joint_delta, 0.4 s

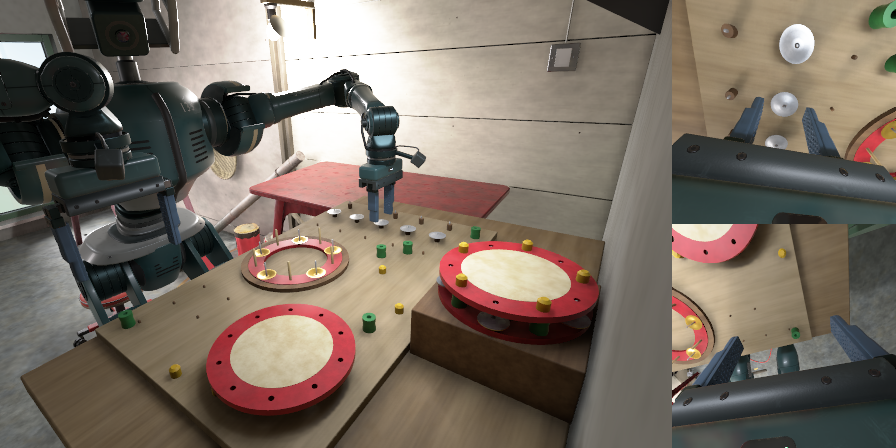R joints 121 52 -105 119 -69 90 -115, 375 -198 164, 0 0 -100, 0 -100 0, 110. L joints 114 66 -120 109 -83 79 -140, 424 326 54, 0 -1 -100, 0 -100 1, 50. Torso joints 270. Base. Camera 869 -348 376, -60 69 -40, 77 64 -5

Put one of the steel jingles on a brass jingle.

L481498495498486480501500 B500500500
